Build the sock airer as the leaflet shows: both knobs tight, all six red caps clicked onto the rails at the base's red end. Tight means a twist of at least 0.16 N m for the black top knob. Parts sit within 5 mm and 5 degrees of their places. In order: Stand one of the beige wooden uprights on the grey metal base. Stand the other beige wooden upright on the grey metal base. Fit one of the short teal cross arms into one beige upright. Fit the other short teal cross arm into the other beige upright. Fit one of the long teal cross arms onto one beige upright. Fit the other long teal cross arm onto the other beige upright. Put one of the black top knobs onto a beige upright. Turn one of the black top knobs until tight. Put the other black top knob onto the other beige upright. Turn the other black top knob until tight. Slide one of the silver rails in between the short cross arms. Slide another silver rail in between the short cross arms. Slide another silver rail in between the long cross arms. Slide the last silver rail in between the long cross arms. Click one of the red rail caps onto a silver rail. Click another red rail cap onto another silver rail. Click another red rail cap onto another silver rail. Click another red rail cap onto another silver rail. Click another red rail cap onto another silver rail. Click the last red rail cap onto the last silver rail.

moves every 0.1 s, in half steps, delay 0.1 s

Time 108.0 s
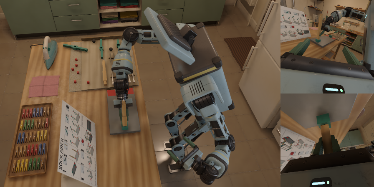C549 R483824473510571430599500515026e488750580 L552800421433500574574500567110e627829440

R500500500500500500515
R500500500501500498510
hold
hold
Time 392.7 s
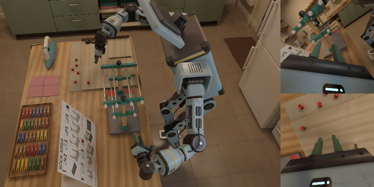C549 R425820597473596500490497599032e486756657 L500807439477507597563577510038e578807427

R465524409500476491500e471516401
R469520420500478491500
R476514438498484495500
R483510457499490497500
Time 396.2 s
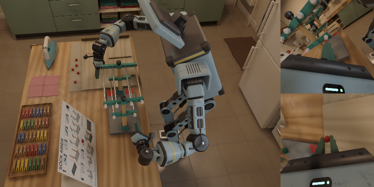C549 R433828566489590457468538587017e483768649 L500808460477507597563577509000e583813432

R604468489439498489500 L500502520
R606470490439498489500 L499502506
R604466491438500491500
R603466492439500489500
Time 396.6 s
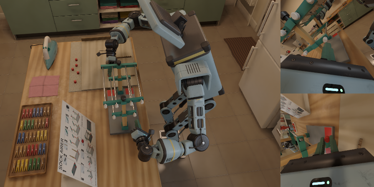C549 R456821564495563423472573562017e496777671 L500808463477507597563577509000e584815434

R604466493439500489500
R604466495439500489500e582562547
R594468497442500491500e579560534
R582470498449500492500e577566520
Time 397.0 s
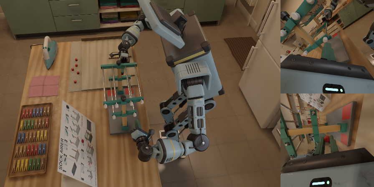C549 R478813563498525403479595524017e513789683 L500808463477507597563577509000e584815434

R564476499460502495500e568564510
R548484500470502497500e556556502
R527492499481500498500
R509496500
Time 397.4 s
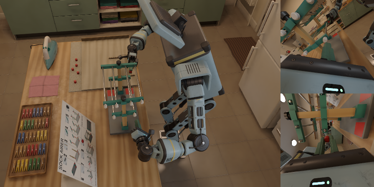C549 R490809563497498400482598499017e527801686 L500808463477507597563577509000e584815434

hold
hold
hold
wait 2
R485496484 L490498511503500499500
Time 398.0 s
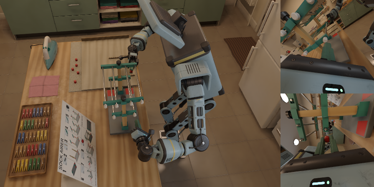C549 R491808563498497400483598497017e528803686 L500808463477507597563577509000e584815434

R472494470 L484496521503498499500
R474494466501500498500 L484496521
R485496471 L490498517
R495498482500502500500 L496498518
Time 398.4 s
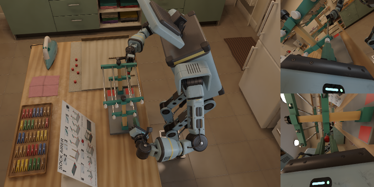C549 R486807557498497400484599497017e523804682 L497807467477506597564576511000e583816435

L499500517
L499500511
hold
hold
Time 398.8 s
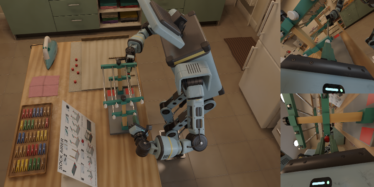C549 R486807556497497400483599497017e521805680 L496807470477506597563577511000e583816435

hold
R500500500
hold
R500500496
R500500491
R501500489
R502500490
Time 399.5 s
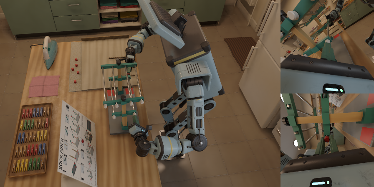C549 R486807555497497400483599497017e521805680 L496807470477506597563577511000e583816435

R502500490
R502500490
R501500489
R501500489
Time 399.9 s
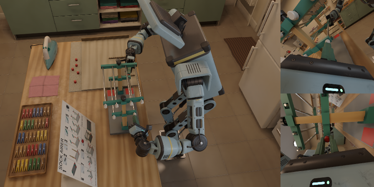C549 R486807553497497400483599497017e519805679 L496807470477506597563577511000e583816435

R502500492
R502500490
hold
R500500500 L500500500
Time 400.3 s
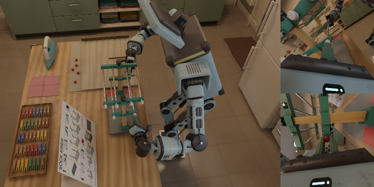C549 R486807551497497400483599497017e518806678 L496807469476506597563577511000e583816435

hold
hold
hold
hold
hold
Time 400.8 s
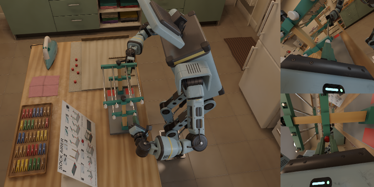C549 R486807551497497400483599497017e518806678 L496807469477506597563577511000e583816435

R502500501500500500515 L495500478
R502500505 L484500458
R500500524 L447500458
R495504548503500499500 L410500471
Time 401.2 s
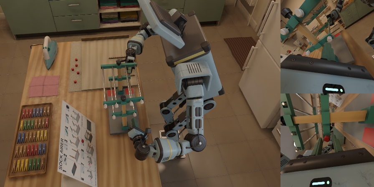C549 R487807552497497400483599497032e519805678 L494807464477506597563577511000e581815434

R466514564516504503500 L395500480
R434522566532508508500 L400500483
R405526558546510510500e463412523 L423500484
R393528545552512511500e453426502 L445500490
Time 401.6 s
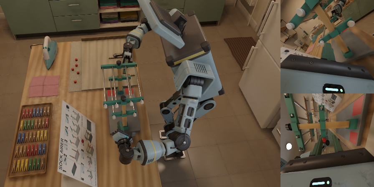C549 R477810565493512401480597514032e521796686 L473807459477505597563577511000e559813434

R387530540554514512500e448438489 L469502495
R386532542556516513500e446440479
R382528545558516513500
R382528547559516512500
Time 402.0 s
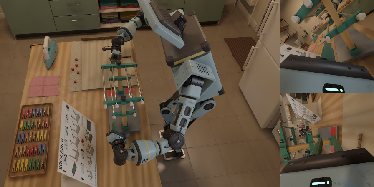C549 R453817574481549415475581553032e510782684 L468807458477505597564576511000e551811435

R379532548559516512500
R381530548560514512500
R383526549560514514500
R383524547558514513500e442468425
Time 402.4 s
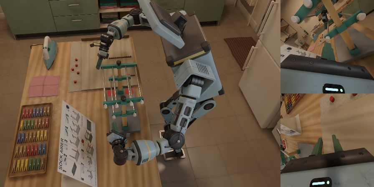C549 R427823585467577446476549584032e498773674 L468807458477505597564576511000e551811435

R389524545554514512500e446472418
R398520543552514511500e453480412
R420516536542510509500e464488421
R445512523530506507500
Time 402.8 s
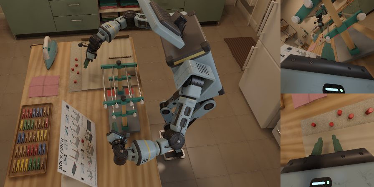C549 R403827595456588483483511598032e486768657 L468807458477505597563577511000e551811435

R471510511518504504500
R491504500
hold
hold
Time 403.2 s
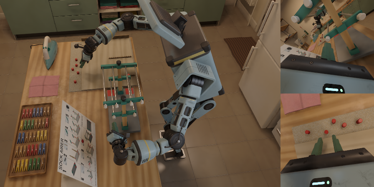C549 R398829597454588493485500599032e483767648 L468807458477505597563576511000e551811435

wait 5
R500502500
hold
R500502500
hold
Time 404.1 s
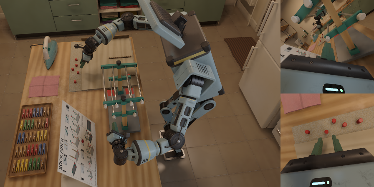C549 R398829597454588493485500599032e483767648 L468807458477505597563576511000e551811435

hold
R491520496
R479542493
R471558491
R470558493499500502500
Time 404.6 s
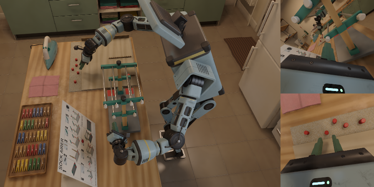C549 R396834596454589493485500599032e482770645 L468807458477505597563576511000e551811435

R475552493
R479538497
R489520499
R497508501
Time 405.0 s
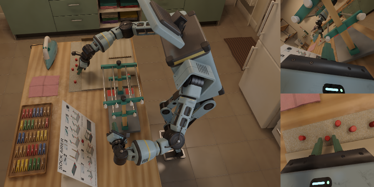C549 R390844594454588493485500599032e481777635 L468807458477505597564576511000e551811435

hold
hold
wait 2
R498498499
hold
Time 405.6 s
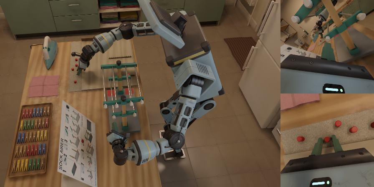C549 R390846595453588493485500599032e481777635 L468807458477505597563576511000e551811435

hold
hold
R500500500500500500468
hold
hold
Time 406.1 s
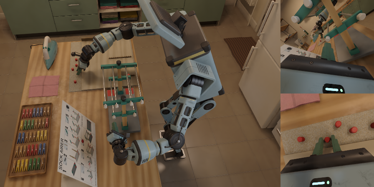C549 R390845594453588493485500599020e481777634 L468807458477505597563576511000e551811435

hold
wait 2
R503476499498500499500
R509452495495500497500
R532436484480502495500
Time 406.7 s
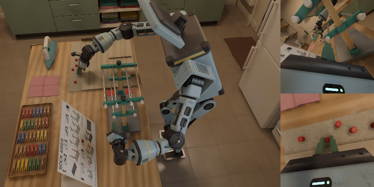C549 R390844594454588492485501599017e481776635 L468807458477505597564576511000e551811435

R558438470464504492500
R578448459452504489500
R589460451445504486500
R595468447441504484500e539516582 L500500500
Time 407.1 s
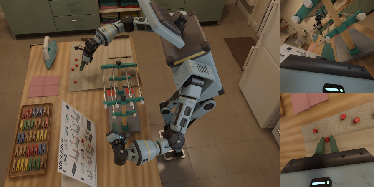C549 R401831589457586474488524596017e484772651 L468807458477505597563577511000e551811435

R597466448439504485500e544520577
R596464450439504485500
R595464451439504485500
R593464451439504485500
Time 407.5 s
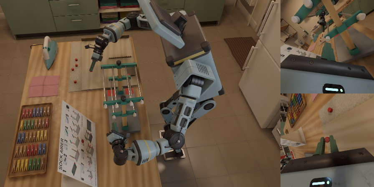C549 R421823578464572440496563578017e493776667 L468807458477505597563576511000e551811435

R595464451439506485500
R594462453440506486500
R594462453440504486500
R586462458444504487500
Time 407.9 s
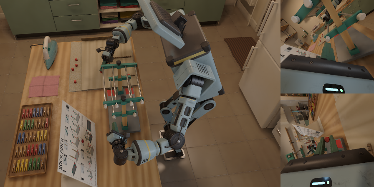C549 R441815568467543416507590543017e504784677 L468807458477505597563576511000e551811435

R577466463448504489500
R560474470460504490500
R542482480472504494500
R522490490486502498500
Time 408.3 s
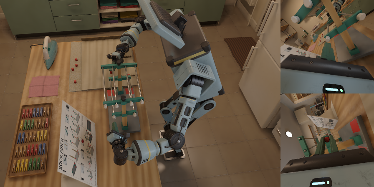C549 R457808560467514407516598509017e511792680 L468807458477505597563576511000e551811435

hold
hold
hold
hold
hold
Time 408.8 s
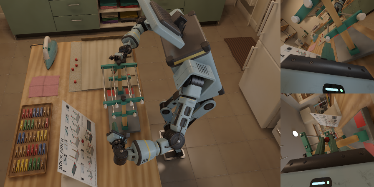C549 R460806559466508406517599502017e512793680 L468807458477505597563576511000e551811435

hold
R486502483500498500500 L499500513
R473502468 L496500527
R475504464e471508467 L495502526
R484502473500500500500e468482479 L495500520
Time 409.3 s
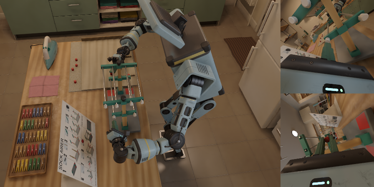C549 R457807555467508406517598502017e509796677 L467807462477505597564576511000e551812436

R493502486e476480489 L498500519
L499500517
R500500500 L499500511
hold
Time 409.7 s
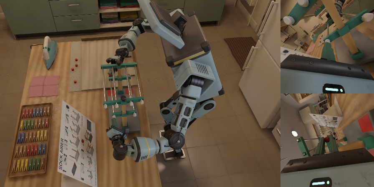C549 R455807552467508406517598502017e505794674 L467807466477505597564576511000e552813437

hold
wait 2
R501500498
R503500493e510528493
R502500490e519548487
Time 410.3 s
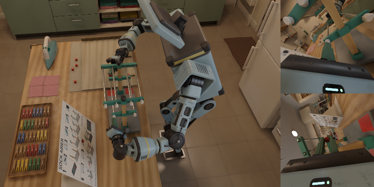C549 R455807552467508406517598502017e505793674 L467807466477505597564576511000e552813437

R500502491e517546486
R499500493e510526489
R500500491e505518489
R500500491e503516488
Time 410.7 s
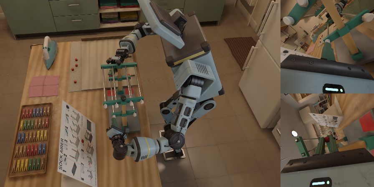C549 R456807550467508406517598502017e508801671 L467807466477505597564576511000e552813437

R502500490e505520489
R502500490e506520487
R502500490e503518488
R503500488e501512489
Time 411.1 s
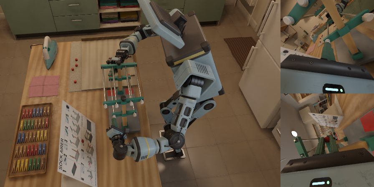C549 R456807548467508406517598502017e509805669 L467807465477505597564576511000e552813437

Re500508491
R499498502 L499500502
hold
R499500502
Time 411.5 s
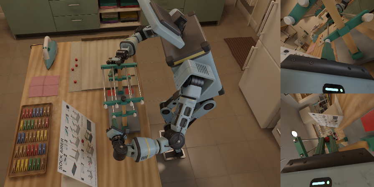C549 R456807547467508406517598502017e509806668 L467807465477505597564576511000e552813437

hold
hold
hold
R503500499500500500515 L507496479
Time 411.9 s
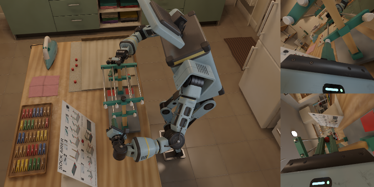C549 R456807548467508406517598502017e509805669 L467807465477505597564576511000e552813437

R503500503 L517488464
R510498522 L537464473
R510498544502500501500 L555442495
R492506556517498506500e504450544 L570424506
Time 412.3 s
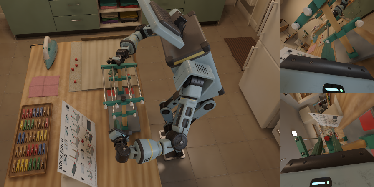C549 R457807551467508406517598503032e510805670 L472802460477505597563576511000e555811434

R466518555536496512500e494454528 L572420507
R442528539549494518500e474460503 L566426506
R425534525554494521500e458462481 L559436505
R419534518557494520500e451462468 L544452505
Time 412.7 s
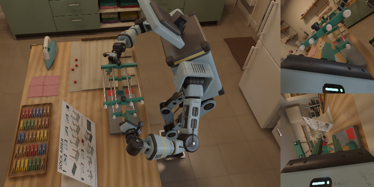C549 R448811561468530410506595530032e508795676 L487786462476506597563577511000e569808429

R417534521559496521500e450462461 L531464504
R419536522559496521500e451466458 L517484501
R417532523558496522500e452464451
R417532523558496522500
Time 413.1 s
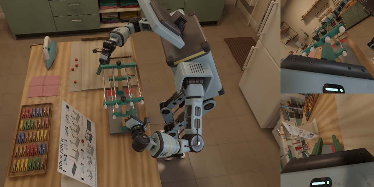C549 R431819565464560429491574567032e498787668 L493780462477506597563577511000e574806427

R418530524556496522500 L498500499
R418530526557496520500
R418526526557496520500
R421524523554496521500
